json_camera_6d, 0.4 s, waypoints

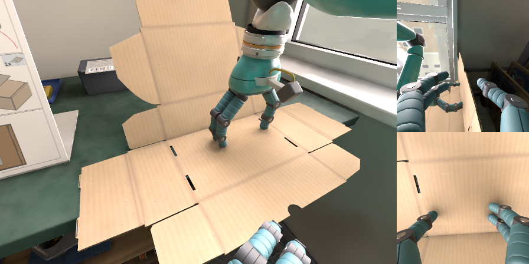R 91 -4 355, -2 78 63, -90 26 -34, 93, tips 0 -56 145, 12 54 146, -12 54 146. L 69 131 178, 73 -29 61, -14 82 56, 52, tips 0 35 145, 12 -34 147, -12 -34 146. Base. Head -27 38. Camera 1033, 0 -79 -61
{"right": {"position": [0.091, -0.004, 0.355], "rotation": [0.428, 0.572, -0.699, -0.904, 0.255, -0.344], "gripper": 0.093, "thumb": [0.000, -0.056, 0.145], "index": [0.012, 0.054, 0.146], "middle": [-0.012, 0.054, 0.146]}, "left": {"position": [0.069, 0.131, 0.178], "rotation": [0.666, 0.493, -0.559, -0.139, 0.819, 0.557], "gripper": 0.052, "thumb": [0.000, 0.035, 0.145], "index": [0.012, -0.034, 0.147], "middle": [-0.012, -0.034, 0.146]}, "base": [0.000, 0.000, 0.000], "head": [-0.471, 0.664]}

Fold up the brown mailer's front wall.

{"right": {"position": [0.093, 0.005, 0.362], "rotation": [0.428, 0.570, -0.701, -0.904, 0.256, -0.343], "gripper": 0.093, "thumb": [0.000, -0.055, 0.145], "index": [0.012, 0.054, 0.147], "middle": [-0.012, 0.055, 0.146]}, "left": {"position": [0.067, 0.127, 0.183], "rotation": [0.666, 0.491, -0.561, -0.140, 0.822, 0.553], "gripper": 0.053, "thumb": [0.000, 0.035, 0.145], "index": [0.012, -0.034, 0.147], "middle": [-0.012, -0.034, 0.147]}, "base": [0.000, 0.000, 0.000], "head": [-0.471, 0.663]}
